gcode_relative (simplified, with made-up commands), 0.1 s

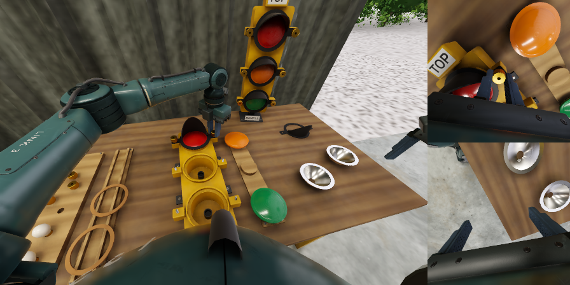R 321 -448 1026, 0 0 -100, 100 5 0, 110. L 547 27 947, -1 1 -100, -60 -80 0, 23. Base. Head 3 44. Camera 111 4 1308, 72 4 -69, 5 -100 0

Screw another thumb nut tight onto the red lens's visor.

T2 G91 G1 X0.0 Y0.0 Z0.0 A0.0 B0.0 C1.1 S38.2
